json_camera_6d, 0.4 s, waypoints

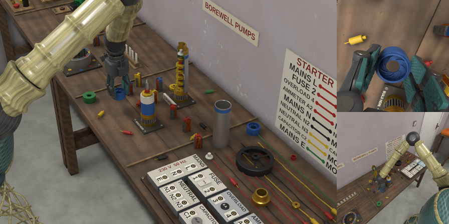R -198 -86 2063, 0 81 59, 85 -31 42, 50. Base. Camera 1248, -1 -80 -59
{"arm": {"position": [-0.198, -0.086, 2.063], "rotation": [-0.528, -0.500, 0.686, 0.849, -0.314, 0.425], "gripper": 0.050}, "base": [0.000, 0.000, 0.000]}

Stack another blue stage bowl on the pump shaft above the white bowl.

{"arm": {"position": [-0.146, -0.156, 1.956], "rotation": [-0.837, -0.320, 0.443, 0.547, -0.499, 0.673], "gripper": 0.041}, "base": [0.000, 0.000, 0.000]}
